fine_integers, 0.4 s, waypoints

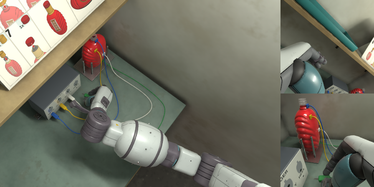R 626 -500 858, 53 -18 -83, -32 -95 -1, 1, tips 20 41 153, 25 69 155, 9 56 78. L 603 2 1156, -10 -96 -27, -99 7 11, 119, tips 21 13 152, 30 -130 154, 6 -130 154. Camera 385 -58 2073, 5 -40 -91, -92 -37 12
62558,-50037,85848,28837,-4811,8743,73,1988,4119,15340,2511,6907,15546,875,5557,7841,60253,233,115551,13893,-13780,9273,11900,2139,1349,15195,2993,-12955,15361,582,-13006,15449

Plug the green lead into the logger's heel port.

64551,-51264,84308,28793,-4785,8823,0,2388,6619,14540,2911,4507,14546,877,5559,7831,60233,256,115541,13883,-13785,9268,11900,2134,1348,15194,2996,-12955,15362,582,-13005,15449
